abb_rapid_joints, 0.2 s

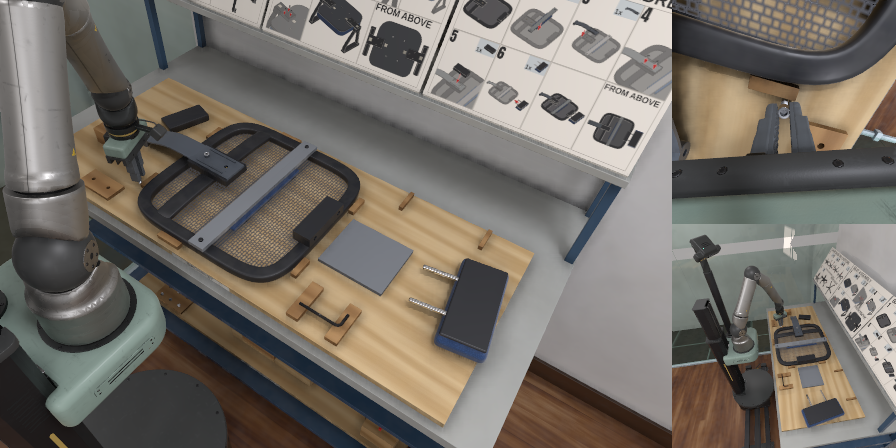R joints -32 24 6 128 -5 28 -71, 354 233 789, 0 0 -100, -93 -37 0, 10. Torso joints 432. Base. Camera -154 -607 1628, 58 34 -74, 55 -83 5
MoveAbsJ [-31.6,24.3,5.7,128.0,-5.1,28.1,-70.6], vmax, fine, tool0;
g_MoveTo 10.5;
Set_torso [431.7];
Set_base [0.0,0.0,0.0];

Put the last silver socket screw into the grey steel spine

MoveAbsJ [-31.1,23.6,6.0,127.9,-5.1,28.8,-71.4], vmax, fine, tool0;
g_MoveTo 0.0;
Set_base [0.0,0.1,0.0];
